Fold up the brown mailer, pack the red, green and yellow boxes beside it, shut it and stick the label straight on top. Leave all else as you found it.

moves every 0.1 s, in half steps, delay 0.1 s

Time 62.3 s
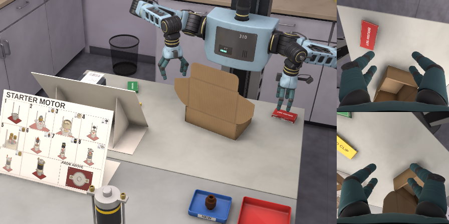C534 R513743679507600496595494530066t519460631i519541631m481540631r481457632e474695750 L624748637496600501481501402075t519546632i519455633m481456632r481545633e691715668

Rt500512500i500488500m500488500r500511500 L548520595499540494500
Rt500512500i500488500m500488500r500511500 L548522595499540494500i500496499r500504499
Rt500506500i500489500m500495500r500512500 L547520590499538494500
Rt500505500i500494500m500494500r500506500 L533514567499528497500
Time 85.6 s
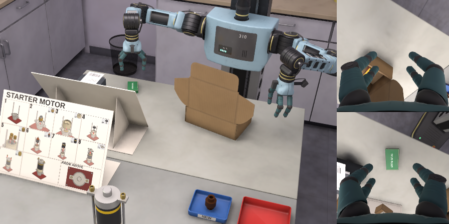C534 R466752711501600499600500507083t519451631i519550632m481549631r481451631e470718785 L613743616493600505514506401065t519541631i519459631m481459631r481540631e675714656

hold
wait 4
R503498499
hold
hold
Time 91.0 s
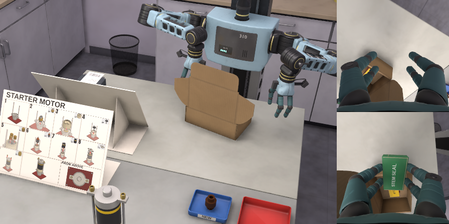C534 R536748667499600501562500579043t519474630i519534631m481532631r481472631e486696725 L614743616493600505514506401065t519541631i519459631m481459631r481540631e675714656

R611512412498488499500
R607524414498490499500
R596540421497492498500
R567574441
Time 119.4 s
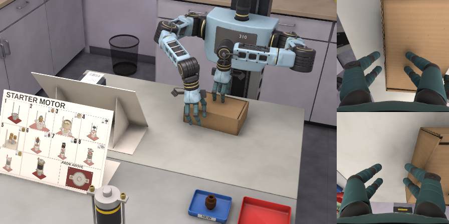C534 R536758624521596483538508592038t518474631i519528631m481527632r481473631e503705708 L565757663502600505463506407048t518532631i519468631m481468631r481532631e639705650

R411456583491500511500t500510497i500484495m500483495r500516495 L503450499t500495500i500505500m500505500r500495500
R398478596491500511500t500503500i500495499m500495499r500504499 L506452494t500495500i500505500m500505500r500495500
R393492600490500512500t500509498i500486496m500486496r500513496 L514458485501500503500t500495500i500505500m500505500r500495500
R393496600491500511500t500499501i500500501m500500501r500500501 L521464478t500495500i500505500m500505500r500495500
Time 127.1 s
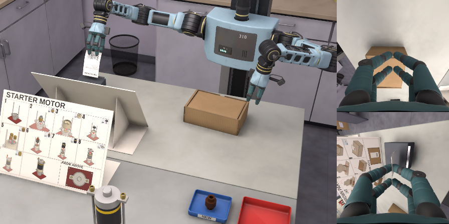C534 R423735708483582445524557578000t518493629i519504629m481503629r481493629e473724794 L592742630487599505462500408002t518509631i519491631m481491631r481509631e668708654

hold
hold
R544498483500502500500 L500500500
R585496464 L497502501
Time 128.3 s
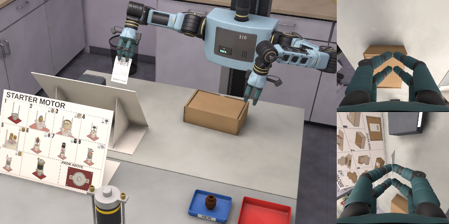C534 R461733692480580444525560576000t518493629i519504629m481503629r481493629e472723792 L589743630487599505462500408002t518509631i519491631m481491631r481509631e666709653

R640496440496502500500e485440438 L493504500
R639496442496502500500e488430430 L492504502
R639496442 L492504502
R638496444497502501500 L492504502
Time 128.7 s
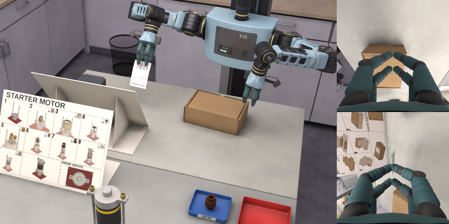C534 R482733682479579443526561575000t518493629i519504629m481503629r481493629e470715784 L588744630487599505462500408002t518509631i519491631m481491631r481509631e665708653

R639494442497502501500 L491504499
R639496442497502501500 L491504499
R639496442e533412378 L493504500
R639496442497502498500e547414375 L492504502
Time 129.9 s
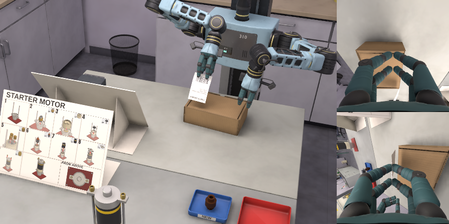C534 R545732655475577442529564571000t518493629i519504629m481503629r481493629e493681730 L584746630487599505462500408002t518509631i519491631m481491631r481509631e661709652

R562574497
R540570526r500528482
R527564543
R520560546
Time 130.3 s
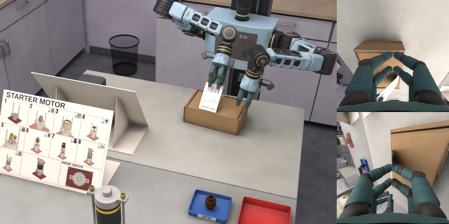C534 R556742654475577441529564571000t518493629i519504629m481503629r481493629e503682721 L582747629487599505462500408002t518509631i519491631m481491631r481509631e660709651

R515558536
R510556525500500500500
R505548515e509510487
R502538511 L495500504
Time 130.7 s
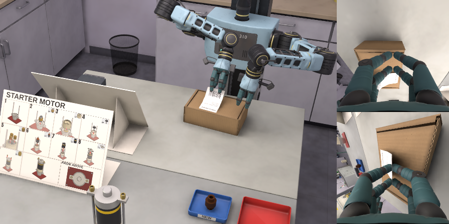C534 R558753659475577441529564571000t518493629i519504629m481503629r481493629e505685718 L582747630487599505462500408002t518509631i519491631m481491631r481509631e660709651

R500524507 L468502517498500496500
L436506530497500491500
L409510542494500487500e405482489
L396514547495500485500e390480494
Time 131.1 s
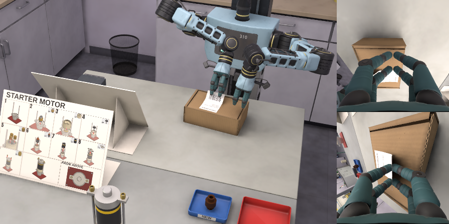C534 R558756660475577441529564571000t518493629i519504629m481503629r481493629e505685717 L575748633491599504462500408002t518509631i519491631m481491631r481509631e653708650

L394516551493500486500e386480500
L397520550494500487500
L400532548494500491500
L411546543496500495500
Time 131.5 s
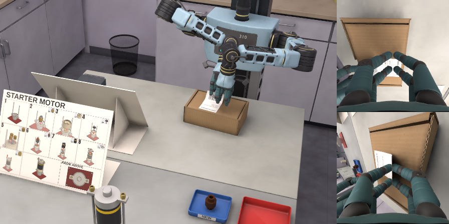C534 R558756660475577441529564571000t518493629i519504629m481503629r481493629e505685717 L559751640499600501462501408002t518509631i519491631m481491631r481509631e635705650

L437558531
L466560519
L487546509
hold
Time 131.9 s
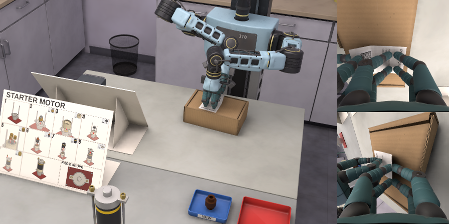C534 R558756660475577441529564571000t518493629i519504629m481503629r481493629e505685717 L551759643500600500462500408000t518508630i519491631m481491631r481508630e627709651

hold
Lt500502501
Lr500501501
Li500499501m500499501
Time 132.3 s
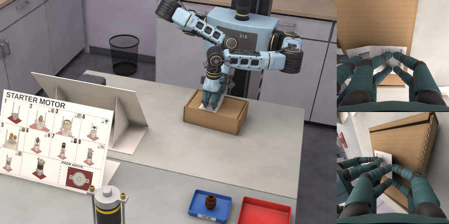C534 R558756660475577441529564571000t518493629i519504629m481503629r481493629e505685717 L551759643499600499462499408001t519508630i519491631m481492631r481509630e627709651

Rt500513493i500481488m500479486r500522486
R500498500t500504498i500493496m500492496r500508496 Lt500502502r500502502
R502494501t500499500i500501500m500501500r500499500 Li500498501m500498501
R502492501t500497500i500503500m500503500r500497500 Lt500503502
R501490503t500495500i500505500m500505500r500495500
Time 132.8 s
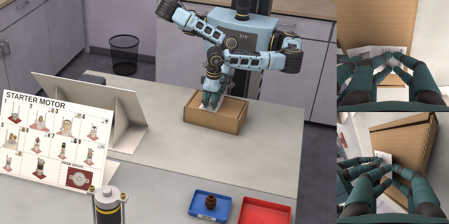C534 R558755660475577441529564571000t518492629i519505629m481504629r481491629e505685717 L551759643499600499462499408000t519508631i519491631m481491631r481508631e627709651

R502490504t500491501i500511501m500513501r500491501 Li500498501
R503488507i500511501m500515501r500493501 Lr500503502
R503486509i500508501m500515501r500495501 Lt500504502m500498501
R505482515t500498501i500504501m500512500r500498501
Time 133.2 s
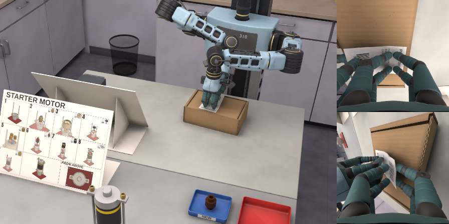C534 R558754660475577441529564571016t518483630i519515630m481515631r481484630e505684717 L551759643499600499462499408000t519508631i519491631m481491631r481508631e627709651

R509480520i500502501m500510500 Lt500505502r500504502
R513478525
R517480532 Lt500506503r500506503
R519478545m500506500 Lt500507503
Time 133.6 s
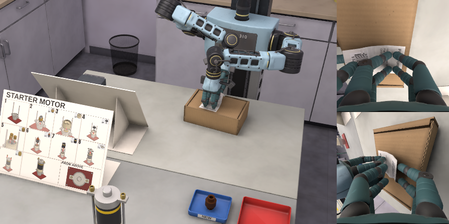C534 R558752662474576441530565570020t518482631i519518631m481520631r481482631e505683718 L551759644499600500462500408000t519507630i519490631m481490631r481507630e627709651

R511470561512498493500 L502520497500500500500r500507503
R490464572522498488500m500502500 Li500500501r500507502
R456464562530498486500m500495500 Lm500500501
R430462550533498486500m500494500 Lt500507502r500506502
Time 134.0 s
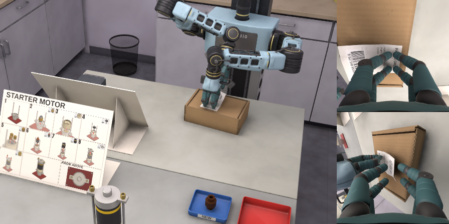C534 R559747671477580445531560574020t518482631i519518631m481524631r481482631e500682723 L551758644499600499462499408001t519508631i519491631m481490631r481508631e627709651

R411462538533500486500m500495500 Li500499501r500506502
R408464529529500488500 L502522497r500506502
R429476518522500492500e443520559 Lm500499500r500506502
R457486508 Lr500506502
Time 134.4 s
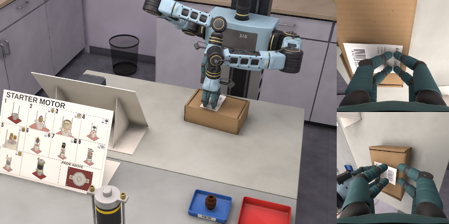C534 R548742677483589457534546582020t518482631i519518631m481519631r481482631e489685732 L551758644499600499462499408001t519509631i519491631m481491631r481509631e627709651

hold
Li500498501
Lt500507503
hold
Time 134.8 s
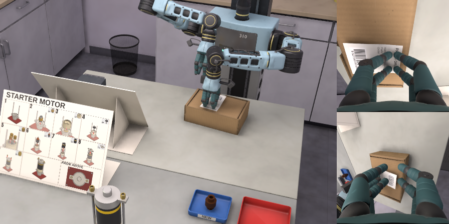C534 R543740679484591462535541584020t518482631i519518631m481518631r481482631e485686736 L551758644499600499462499408001t519509631i519491631m481491631r481509631e627709651

hold
Li500497501
R499502497
R497504493 Lr500507502
Lr500507503
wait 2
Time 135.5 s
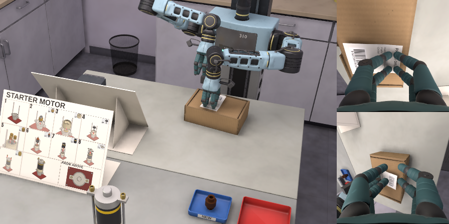C534 R543741678484591462535541584020t518482631i519518631m481518631r481482631e485686736 L551759644500600499462499408001t519509631i519491631m481491631r481509631e627709651

Lt499508504
hold
Lm500499501
R497500498503500499500 L503516499r500508503
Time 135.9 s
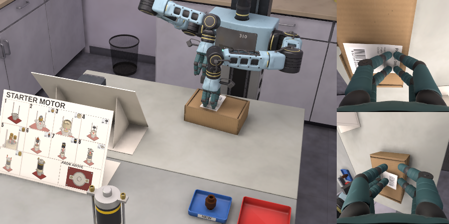C534 R543741678484591462535541584020t518482631i519518631m481518631r481482631e485687736 L551758644500600499462499408001t518508631i519491631m481490631r481509631e627709651

R483496501510500495500 L506492509503502499500e509490501
R467490503518502490500 L514474523503504499500t500509503i500498501
R455486504524502489500 L524472548i500501500
R450482508526502488500 L532482568t500501500m500501500r500499500
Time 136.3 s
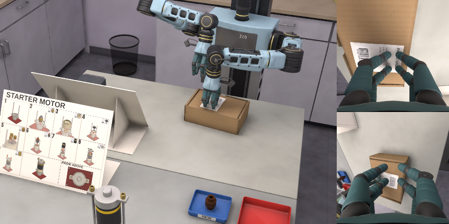C534 R538740678487594469537533587020t518482631i519518631m481518631r481482631e483689738 L552756646500600500461500408011t518516634i519489632m481490632r481515633e628707651

R452480512528500490500 L528506563t500495498i500502499m500501499r500495498
R453482510528502490500 L521526542t500493497r500494497
R451482506529502488500 L510528518r500495498
R449484505529502488500 L506514506
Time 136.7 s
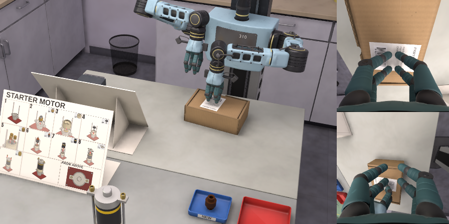C534 R532737680492598482539520590020t518482631i519518631m481518631r481482631e480691741 L555758654500600500460499408004t518511632i519491631m481491631r481511632e632707650

R449484505529502488500 L504488505
R452486508525500490500 L507470514e505482503
R468488506519500493500 L518470538
L529486559
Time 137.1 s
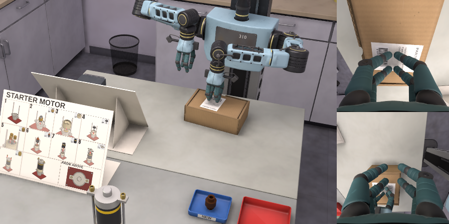C534 R523735681500600498540502592020t518482631i519518631m481518631r481482631e478693742 L556756656500600500460500408002t518509631i519491631m481491631r481509631e633706650

L527514555
L518532538
L510532518
hold
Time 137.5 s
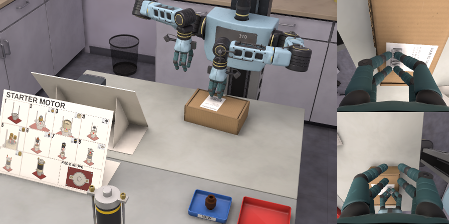C534 R522734681500600500540500592020t518482631i519518631m481518631r481482631e478694742 L559758662500600500460500408002t518509631i519491631m481491631r481509631e635706650

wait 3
Lr500501500
hold
R502498504
Lt501500501
Lr500501501
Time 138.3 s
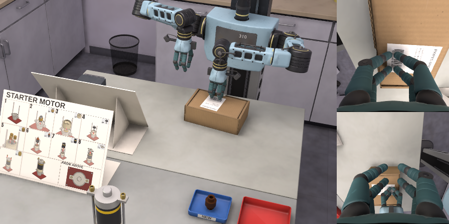C534 R522734681500600500540500592020t518482631i519518631m481518631r481482631e478693742 L559759663500600500460500408002t518509631i519491631m481491631r481509631e635707650

R502500504
hold
hold
hold
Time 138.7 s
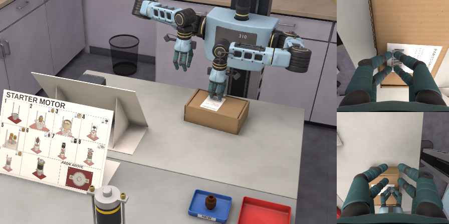C534 R522734681500600500540500592020t518482631i519518631m481518631r481482631e478694742 L559759663500600500460500408002t519509631i519491631m481491631r481509631e635707650

Rt500494500i500506500m500506500r500493500 L504464500t500506500i500494500m500494500r500506500
Rt500487500i500513500m500512500r500487500 L511428498t500518500i500482500m500482500r500520500e509468508
Ri500512500 L540408485t500523499i500479500m500479500r500523499
Rm500508500 L573418475t500516500r500516500
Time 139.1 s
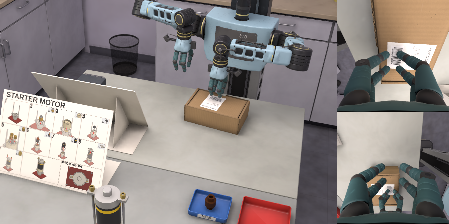C534 R522735681500600500540500592039t518472631i519527631m481527631r481473631e478694742 L561751662500600500460500408030t519524631i519478631m481478631r481523632e636703651

L601438465
L618452457t500501500r500502500
L625462454e614504511
L626466452e614506518
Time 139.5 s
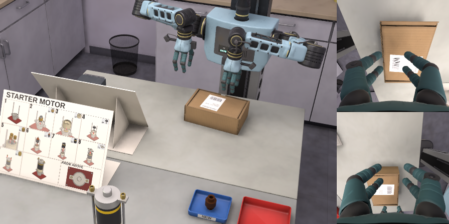C534 R523734681500600500540500592045t518469631i519531631m481530631r481470631e478694742 L577742656499600500460500408045t519531631i519469631m481469631r481531631e652703651

L626466455e611506526
L626466455
L626466455
L621468456
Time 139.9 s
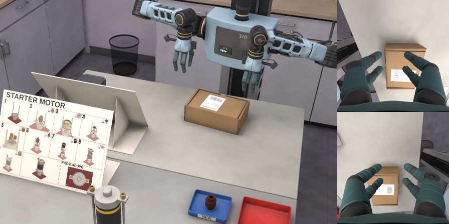C534 R523734681500600500540500592046t518469631i519531631m481530631r481469631e478694742 L596737649499600500460500408045t519531631i519469631m481469631r481531631e670704656

L589478469
hold
L520496494
hold
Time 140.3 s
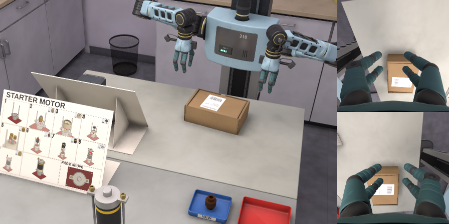C534 R523734681500600500540500592046t518469631i519531631m481530631r481469631e478694742 L608734645499600500460500408045t519531631i519469631m481469631r481531631e678706659

L502498501
hold
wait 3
L498500503
R501498503
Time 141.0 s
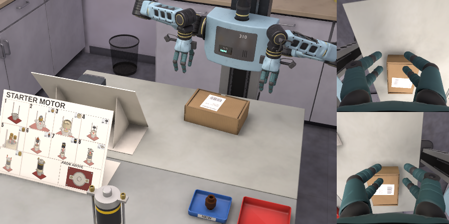C534 R523734681500600500540500592046t518469631i519531631m481530631r481469631e478694742 L608734644500600500460500408045t519531631i519469631m481469631r481531631e678706659

hold
hold
hold
hold
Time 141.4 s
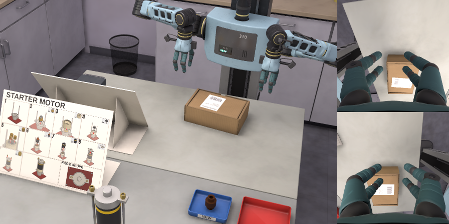C534 R523734681500600500540500592046t518469631i519531631m481530631r481469631e478694742 L607734645500600500460500408045t519531631i519469631m481469631r481531631e677706659

hold
hold
hold
hold
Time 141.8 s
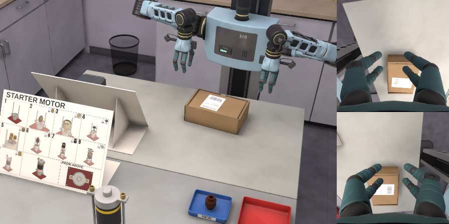C534 R523734681500600500540500592046t518469631i519531631m481530631r481469631e478694742 L607734645500600500460500408045t519531631i519469631m481469631r481531631e677706659

hold
hold
hold
hold
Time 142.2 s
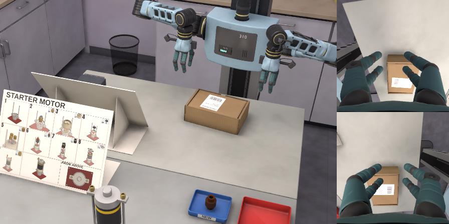C534 R523734681500600500540500592046t518469631i519531631m481530631r481469631e478694742 L607734645500600500460500408045t519531631i519469631m481469631r481531631e677706659

done
